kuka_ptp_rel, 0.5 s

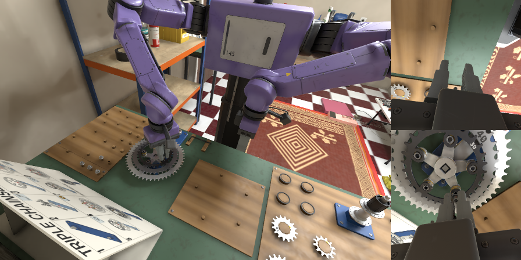R joints 105 27 53 94 -58 -71 -161, 510 -141 83, 0 0 -100, -86 50 0, 9. L joints 113 35 54 125 -66 -71 13, 373 86 127, 0 0 -100, -100 -1 0, 24. Torso joints 818. Base. Camera 840 99 546, -70 -28 -65, -43 90 8

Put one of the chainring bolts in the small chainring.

R: PTP_REL {A1 -1.09, A2 0.06, A3 -0.33, A4 -0.36, A5 -1.43, A6 1.63, A7 -0.53}
R: GRIP(0.0)
